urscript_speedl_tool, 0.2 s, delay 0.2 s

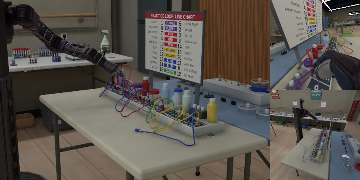R -82 382 2074, 58 70 42, 60 -1 -80, 1, tips 10 30 105, 13 49 106, 6 38 53, -8 36 47, -18 35 43. Base. Camera 526, 0 22 97, 100 0 0

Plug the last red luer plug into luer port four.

speedl(in_tool([-0.081, 0.002, 0.059, -0.01, -0.06, -0.01]), a=5)
rq_move(255)
set_thumb([0.000, 0.000, 0.000])
set_index([0.000, 0.000, 0.000])
set_middle([0.000, 0.000, 0.000])
set_ring([0.000, 0.000, 0.000])
set_little([0.000, 0.000, 0.000])
set_base([0.000, 0.000, 0.00])
